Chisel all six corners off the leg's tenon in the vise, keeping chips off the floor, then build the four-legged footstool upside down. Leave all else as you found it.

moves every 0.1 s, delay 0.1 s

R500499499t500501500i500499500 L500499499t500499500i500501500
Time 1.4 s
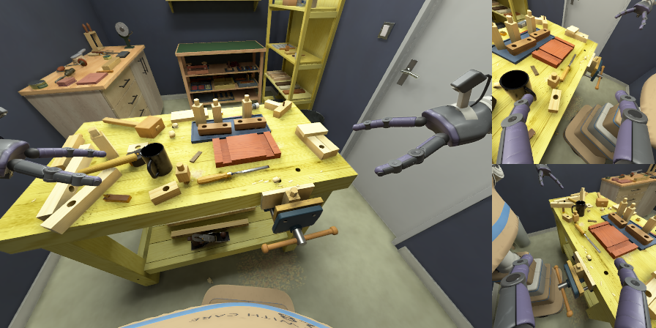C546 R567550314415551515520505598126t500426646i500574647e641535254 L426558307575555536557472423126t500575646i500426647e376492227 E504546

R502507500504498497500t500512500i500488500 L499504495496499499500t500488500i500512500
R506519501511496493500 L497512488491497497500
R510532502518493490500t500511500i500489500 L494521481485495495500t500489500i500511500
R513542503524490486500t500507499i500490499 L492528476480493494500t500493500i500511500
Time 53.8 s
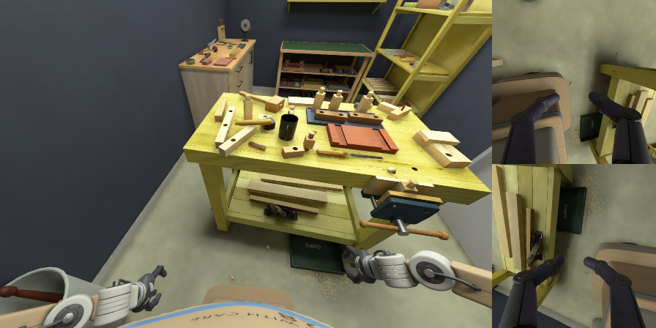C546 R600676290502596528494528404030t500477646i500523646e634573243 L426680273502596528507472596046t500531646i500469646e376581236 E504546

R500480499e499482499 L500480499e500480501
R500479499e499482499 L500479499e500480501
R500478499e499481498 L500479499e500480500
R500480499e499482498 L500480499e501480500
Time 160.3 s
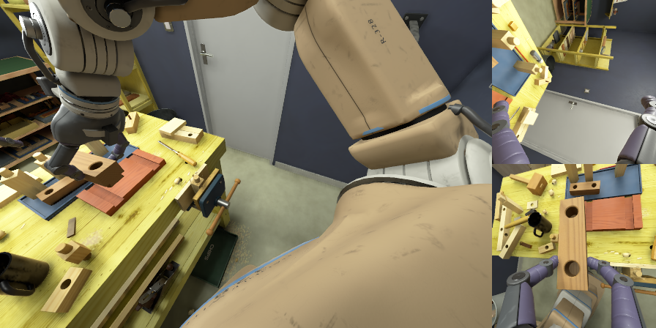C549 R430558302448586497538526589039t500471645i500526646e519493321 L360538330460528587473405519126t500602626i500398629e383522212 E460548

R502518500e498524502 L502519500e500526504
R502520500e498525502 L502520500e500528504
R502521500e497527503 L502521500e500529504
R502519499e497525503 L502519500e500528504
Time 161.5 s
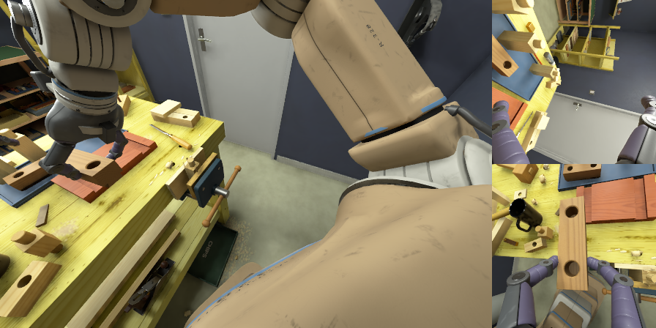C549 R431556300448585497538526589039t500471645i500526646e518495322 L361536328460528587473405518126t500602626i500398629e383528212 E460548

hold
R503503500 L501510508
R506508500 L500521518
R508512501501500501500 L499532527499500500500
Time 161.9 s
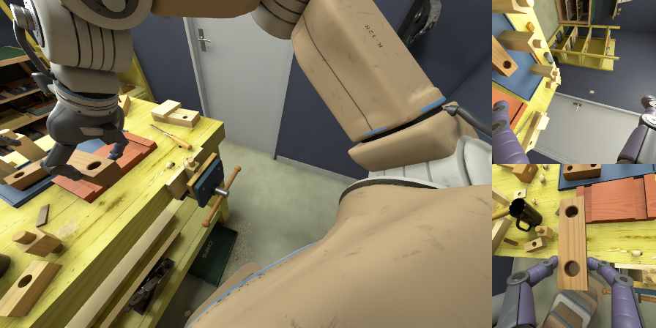C549 R431557300448585497538526589039t500471645i500526646e518496323 L361538330460528587473405518126t500602626i500398629e383529213 E460548

R508514500 L499538532499500499500
R508515500501500501500 L499541533
R509516500501499501500 L499542533499500500500
R509516500501499501500 L499539529
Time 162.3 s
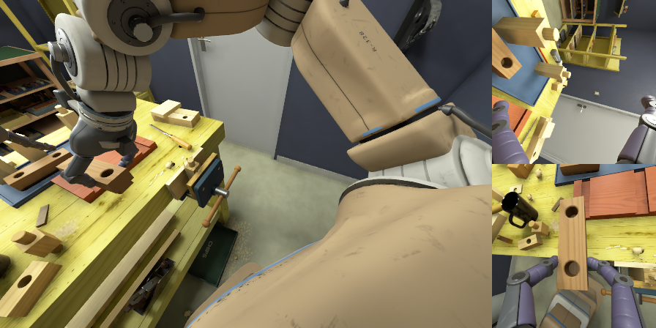C549 R434563301447585498538525589039t500471645i500526646e519499325 L359554343461530587472406520126t500602626i500398629e389536224 E460548

R509515500501500501500 L500537524500500500500
R509515499501500501500 L502531512
R509515499502500501500 L504524502
R509516499 L509514495
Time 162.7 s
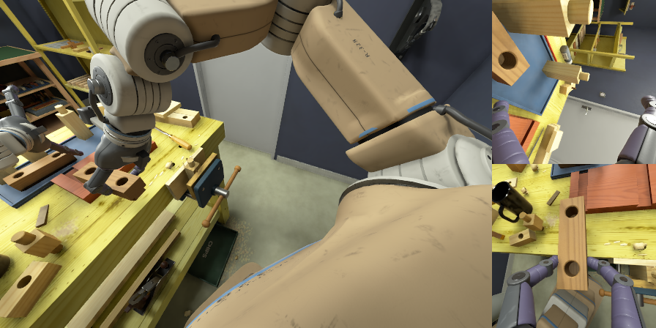C549 R437570301446584499537525590039t500471645i500526646e520502328 L359570353462531587472406521126t500602626i500398629e399543236 E460548

R508516499501500501500 L515507491
R508515500501499501500 L518503489i500498498
R508514500 L517502489i500495496
R507514500501500501500 L517501488i500494495
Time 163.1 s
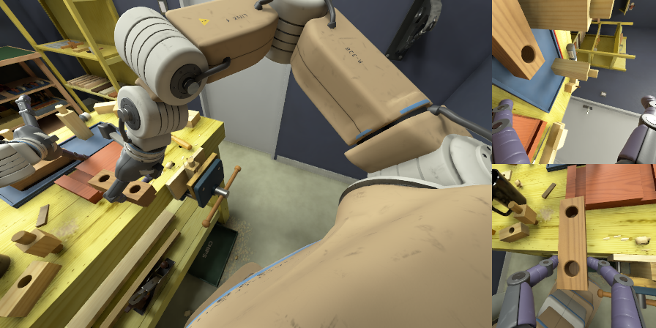C549 R440577301445584500536523590039t500471645i500526646e521506331 L363574351461530587472406521126t500602626i500402632e397546233 E460548

R506513500 L514501488i500493494
R504510500 L504501488i500493493
R503509499501500500500 L495500487i500493493
R502507499 L491500484i500493494
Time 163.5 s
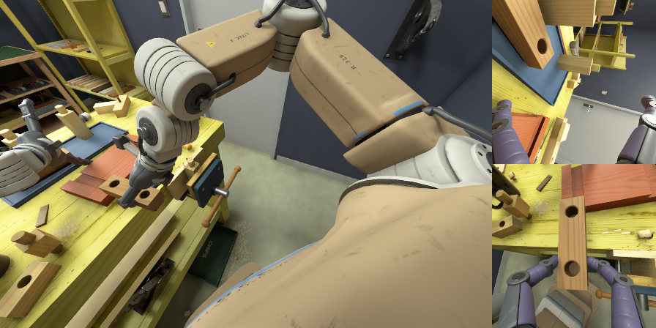C549 R442584301445583501536523590039t500471645i500526646e521510333 L367575346461531587472406521126t500602626i500400630e392548227 E460548

R502506499 L491501480i500495496
R501506499 L492501478i500498499
R501506499 L493501479i500502502
R501504499 L495501483
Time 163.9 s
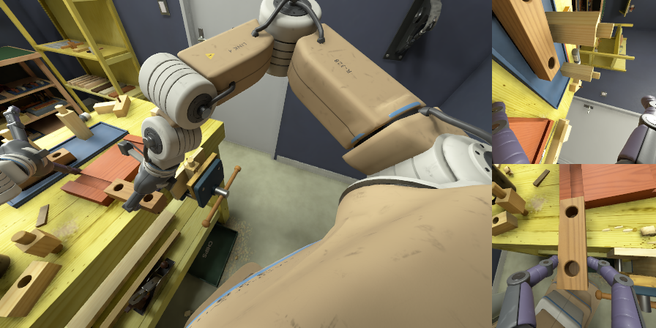C549 R442587301445584501536522591039t500471645i500526646e520512333 L364576339461531587472406521126t500602626i500395626e388548220 E460548

R502502500 L497501488i500502502
L499500493
hold
R501499499 Li500499498
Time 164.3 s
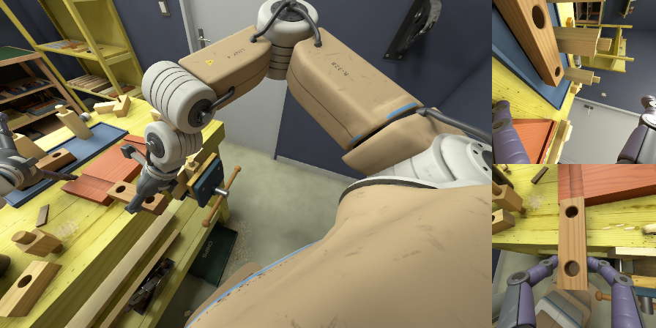C549 R442589301445584501536522591039t500471645i500526646e520513334 L362577333461531587472406521126t500602626i500399630e385549215 E460548

hold
R501498500 Li500499497
R499498503500499501500 L501498499
R497498506500498501500
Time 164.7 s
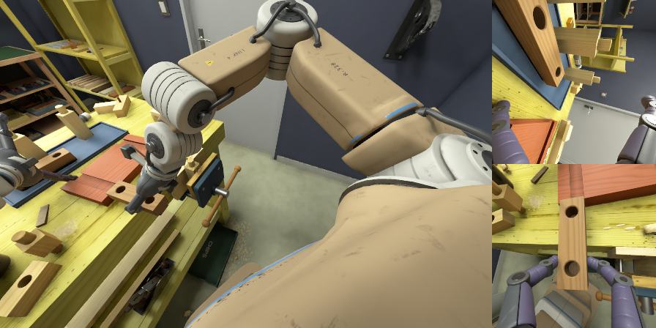C549 R442589301445584501536522591039t500471645i500526646e520514334 L361577333461531587472406521126t500602626i500400630e385549215 E460548

R496498508500497501500 Li500495497
R496498508499497501500
R497498505
R497498503
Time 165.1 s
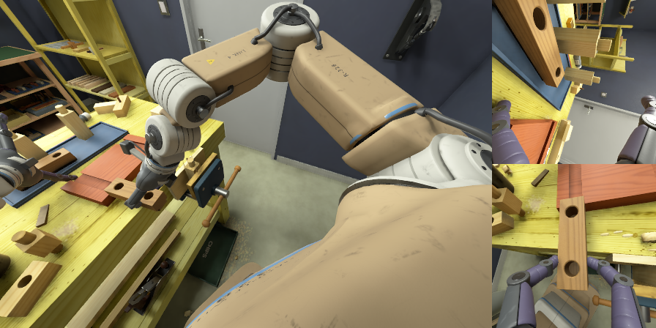C549 R440589304444583499532523592039t500471645i500526646e522515335 L361577333461531587472406521126t500602626i500399630e385549215 E460548

hold
hold
Li500498498
hold
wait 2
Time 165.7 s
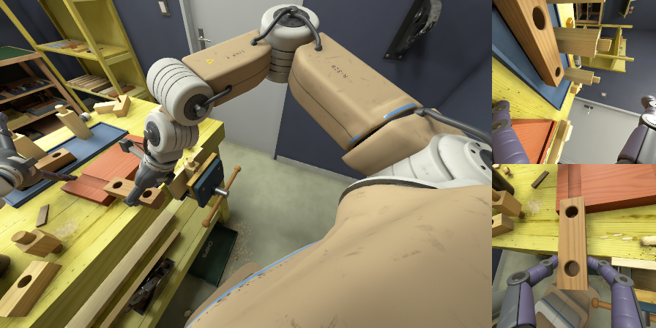C549 R439589305444583498532523592039t500471645i500526646e522515335 L361577333461531587472406521126t500602626i500399629e385549215 E460548

Li500498498
R501497499
Li500497497
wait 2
R501499500
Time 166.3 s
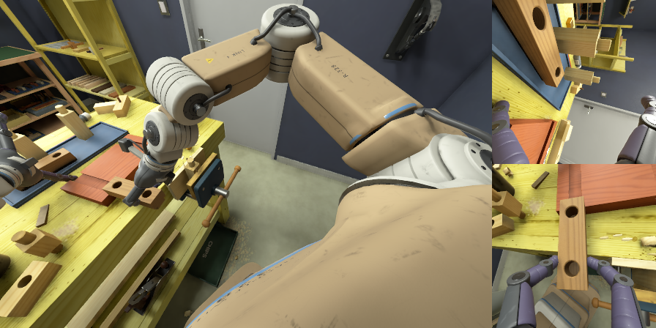C549 R439589305444583498532523592039t500471645i500526646e522515335 L361577333461531587472406521126t500602626i500398629e385549215 E460548

R500499500 Li500497497
R499498500 L502499499
R498498500 L503499499
R497498501 L504499498500500499500i500496496
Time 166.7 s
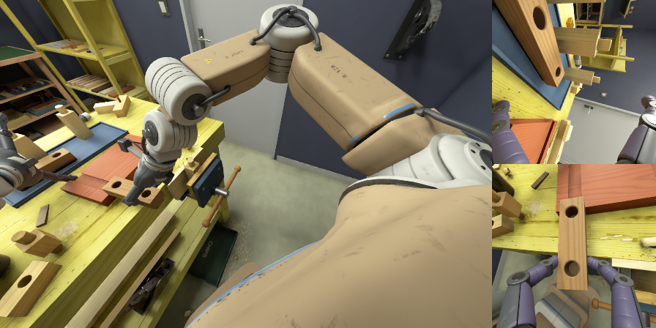C549 R438589306444583498532523592039t500471645i500526646e521515335 L362577333461531587472406521126t500602626i500399629e385549215 E460548

R497498501 L505500498i500495496
R495498501 L506500498500500499500i500495495
R493499502 L508501497499500498500i500494495
R492500503 L509501497
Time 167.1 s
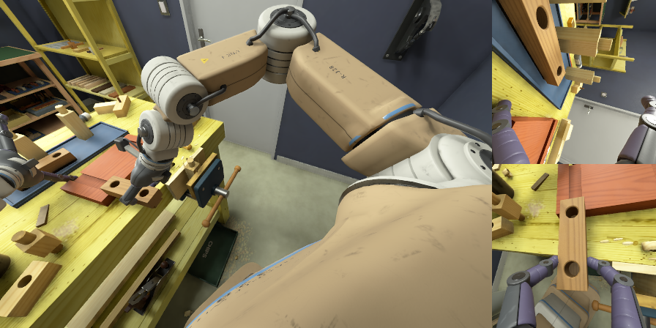C549 R436589306445583498532523592039t500471645i500526646e520516335 L362577333461531587471406521126t500602626i500401631e385549214 E460548

R491499503 L511501497499500497500i500491492
R489499503 L513501498i500488490
R487499504t500528490i500462482 L513502498499500496500i500485486
R487500504 L511503498i500482484
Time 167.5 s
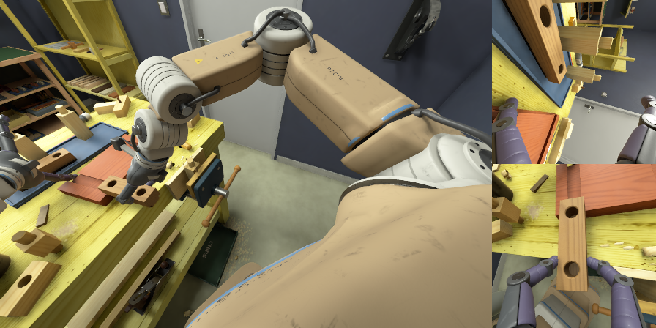C549 R434589307445583498532523592039t500470645i500526646e518516334 L363577332461532587471407521126t500602626i500408637e384549214 E460548

R486499504 L512503498i500478480
R486499505 Li500473476
R486499505 Li500469471
R488500504 L511503500i500467467
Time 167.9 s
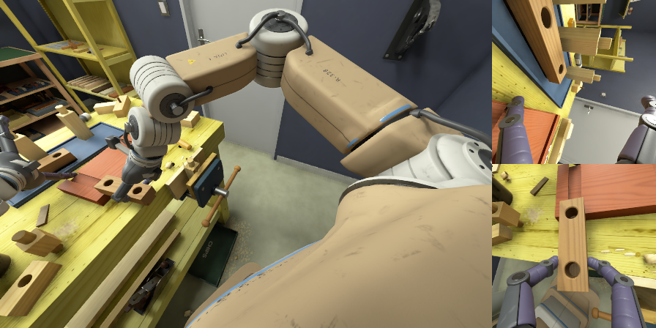C549 R431589308445584498531523592039t500471645i500527646e516517333 L363577332460530587472406520126t500602626i500413641e384550213 E460548

L512503499498501494500i500465464
L512504499i500465461
R493499502 L512504499
Li500466463
Li500467464
Li500468465
Li500469465
Li500469466
Li500470467
Li500471468
Li500472469
Li500472470
Li500473470
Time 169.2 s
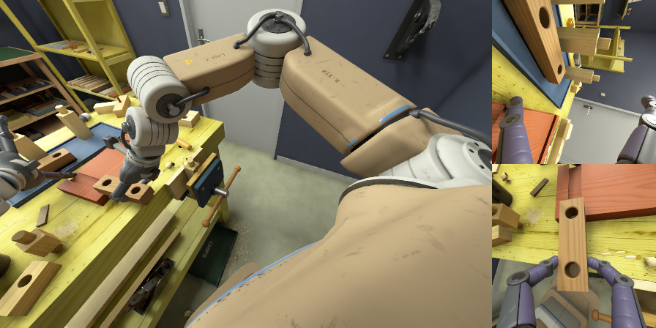C549 R430589308445584498531523592039t500471645i500527646e516517332 L363577332460530587472406520126t500602626i500412641e384550214 E460548

Li500474471
Li500475472
Li500475472
Li500475472
Li500474472
Li500474471
Li500474471
Li500474471
Li500474471
Li500474471
Li500474471
Li500474471
Li500474471
Li500474471
Li500474471
Li500474471
Li500474471
Li500474471
Li500474471
Li500474471
Li500474471
Li500474471
Li500474471
Li500474471
Li500474471
Li500474471
Li500474471
Li500474471
Li500474471
Li500474471
Li500474471
Li500474471
Li500474471
Li500474471
Li500474471
Li500474471
Li500474471
Li500474471
Li500474471
Li500474471
Li500474471
Li500474471
Li500474471
Li500474471
Li500474471
Li500474471
Li500474471
R492500502 L512504499i500474471
R489500501500503502500 L512505499497501492500i500474471
R486500500500504502500 L513506498497501491500i500474471
R483500500500504502500 L515506498i500473471
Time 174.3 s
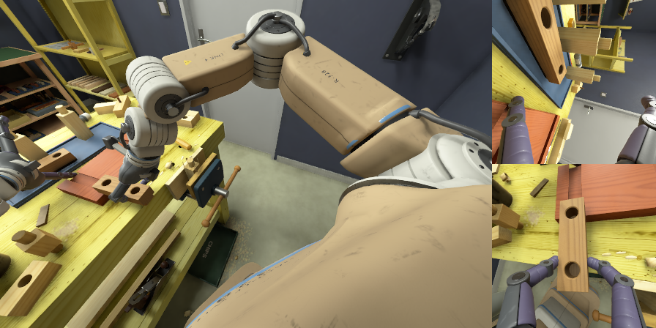C549 R429589308445584498532523592039t500471645i500527646e515517332 L363577332460531586472406521126t500602626i500414642e384550214 E460548

R483500501 L517506497497502492500i500473470
R485499502501503502500 L517505498i500472470
L517504498i500470469
R490498502500501502500 L517503498498501493500i500469468
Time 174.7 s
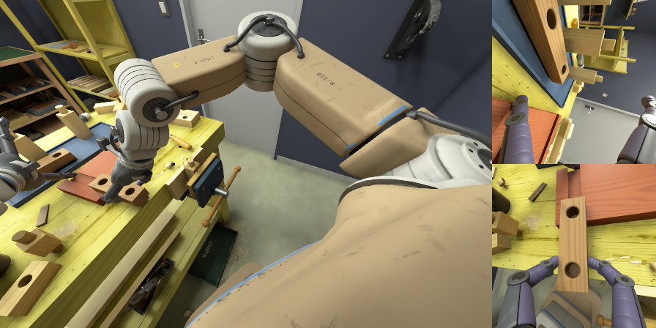C549 R426590307445584500536523591039t500472645i500527646e512517329 L364578331461532586470407521126t500602626i500418644e384550213 E460548

Li500469468
Li500469468
Li500469468
Li500469468
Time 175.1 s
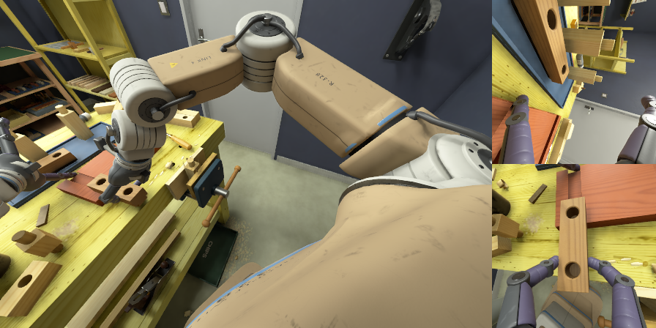C549 R425589307445584500536523590039t500472645i500527646e512517329 L364578331460532586471407521126t500602626i500419645e384550213 E460548

Li500469468
Li500469468
Li500469468
Li500469468
Li500469468
Li500469468
Li500469468
Li500469468
Li500469468
Li500469468
Li500469468
Li500469468
Li500469468
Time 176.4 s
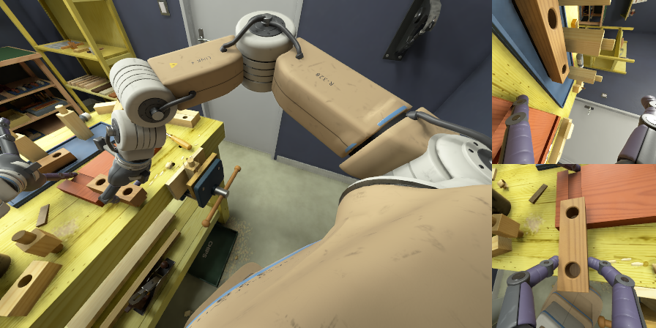C549 R425589307445584500536523591039t500472645i500527646e511517329 L364578331460532586470407521126t500602626i500418644e384550213 E460548

Li500469468
Li500469468
Li500469468
Li500469468
Li500469468
Li500469468
Li500469468
Li500469468
Li500469468
Li500469468
Li500469468
Li500469468
Li500469468
Li500469468
Li500469468
Li500469468
Li500469468
Li500469468
Li500469468
Li500469468
Li500469468
Li500469468
Li500469468
Li500469468
Li500469468
Li500469468
Li500469468
R492500503 L516503499i500469468
R490500503500502502500 L518503498i500469468
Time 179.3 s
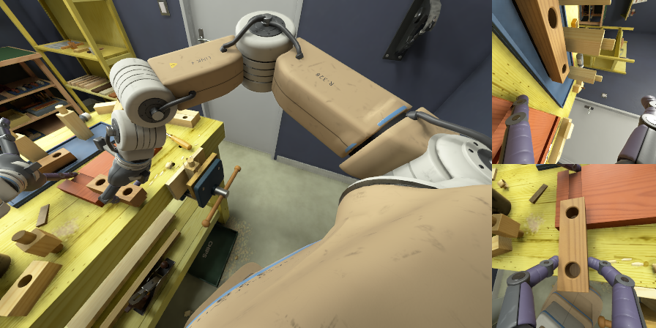C549 R425589307445584500536523591039t500472645i500527646e511517329 L364578331460532586470407521126t500602626i500418645e384550213 E460548

R488500502 L520503496i500469468
R486500502501503502500 L522503495i500468468
R485499502 L523503495i500467467
R485499503500502502500 L524503495i500467467
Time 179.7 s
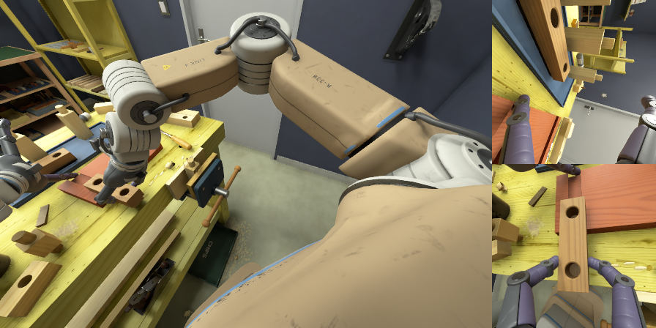C549 R422590307445584502537523590039t500472645i500527646e510517327 L366578329460531586471407520126t500602626i500420645e384550212 E460548

R485499504500502502500 L524503495i500467467
R486500504 L524503496i500467467
R486500503500502502500 L523503496i500467467
R486499504500503502500 L524503495i500467467
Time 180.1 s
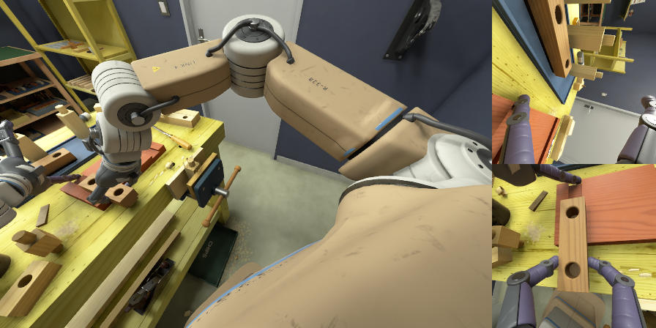C549 R419589307445584502538523589039t500472645i500527646e507518325 L369578328460531586471406520126t500602626i500420645e384551211 E460548

R485499505 L523503495i500467467
R486499505501502502500 L523503495i500467467
R487500504 L522503496i500467467
R489500504500502502500 L522503496i500467467
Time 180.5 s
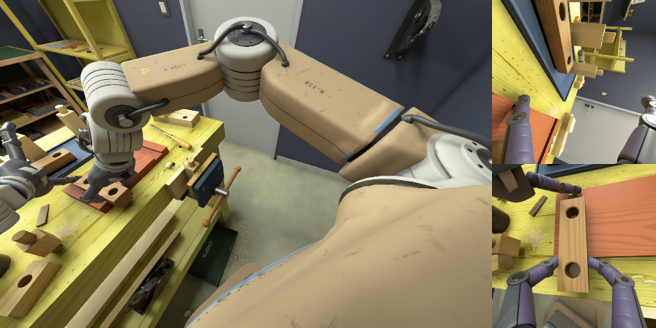C549 R415589307445584503540523589039t500472645i500527646e504518322 L372578327460531586471407520126t500602626i500421646e383551210 E460548

R491500505 Li500466467
Li500466467
Li500466467
Li500466467
Li500466467
Li500466467
Li500466467
Li500466467
Li500466467
Li500466467
Li500466467
Li500466467
Li500466467
Li500466467
Li500466467
Li500466467
Li500466467
Li500466467
Li500466467
Li500466467
Li500466467
Li500466467
Li500466467
Li500466467
Li500466467
Li500466467
Li500466467
Li500466467
Li500466467
Li500466467
Li500466467
Li500466467
Li500466467
Li500466467
Li500466467
Li500466467
Li500466467
Li500466467
Li500466467
Li500466467
Li500466467
Li500466467
Li500466467
Li500466467
Li500466467
Li500466467
Li500466467
Li500466467
R496500503 L511499502498503494500i500466467
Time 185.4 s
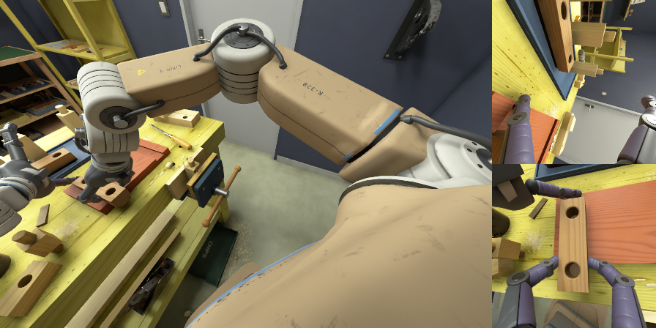C549 R414589307445583504541523588039t500472645i500527646e503518321 L373578326460531586471406520126t500602626i500421646e383551210 E460548

R499499502 L499491511499503498500i500466467
R500500501 L488488514499502500500i500468468
R500500502 L483493508i500477473
L485495494501500498500i500487481
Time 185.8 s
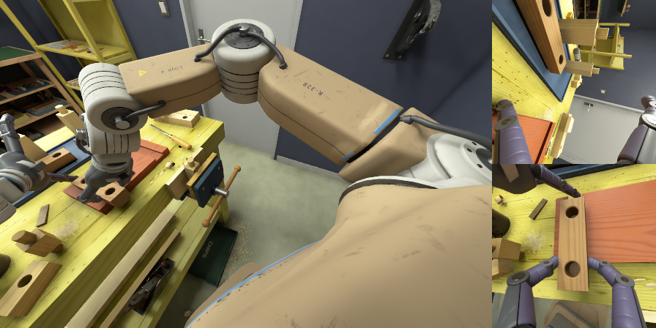C549 R414589307444583504541523588039t500471645i500527646e503519322 L369575330461529587474405520126t500602626i500396628e384550212 E460548

L490495479507500501500i500493487
L499498474508500502500i500495489
R500500500 L508503481504500499500i500495490
R498500502 L515507488500500496500i500495489
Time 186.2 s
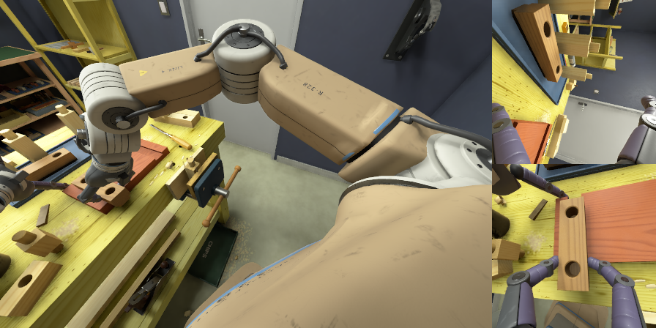C549 R414589308444583504541523588039t500472645i500527646e504519322 L365574323460522589475404512126t500602626i500392624e382551205 E460548

R497500503 L519509491498500494500i500493486
R494499504 L520509494497501494500i500489483
R489499505 L519508496497501494500i500485480
R484499507500501501500 L517507497i500482477
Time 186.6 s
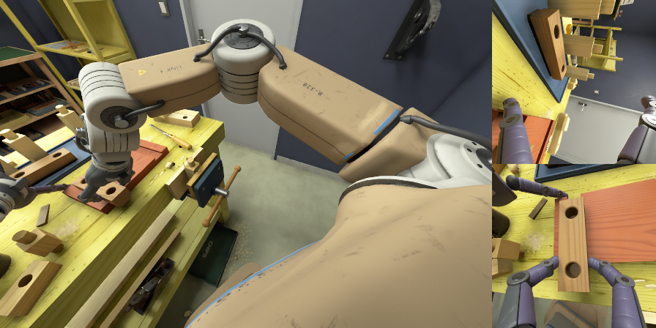C549 R413589308445583503540523588039t500472645i500528646e503519322 L367576320460523589474404513126t500602626i500407637e381553202 E460548

R479500509 Li500479475e500498502
R478500510 L515506499i500478474
R480499509 Li500477474
R484499507 Li500477474
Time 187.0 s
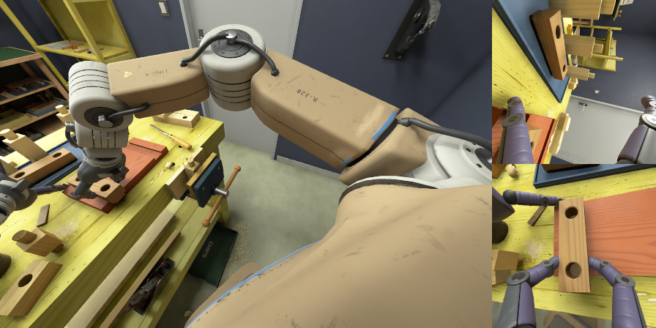C549 R408589310446584503540523589039t500473644i500528646e500520318 L367576320460523589474404513126t500602626i500410639e380552202 E460548

Li500477473
Li500477473
Li500477473
Li500477473
Li500477473
Li500477473
Li500477473
Li500477473
Li500477473
Li500477473
Li500477473
Li500477473
Li500477473
Li500477473
Li500477473
Li500477473
Li500477473
Li500477473
Li500477473
Li500477473
Li500477473
Li500477473
Li500477473
Li500477473
Li500477473
Li500477473
Li500477473
Li500477473
Li500477473
Li500477473
Li500477473
Li500477473
Li500477473
Li500477473
Li500477473
Li500477473
Li500477473
Li500477473
Li500477473
Li500477473
Li500477473
Li500477473
Li500477473
Li500477473
R492499503500501502500 Li500477473
R491500504500500502500 Li500477473
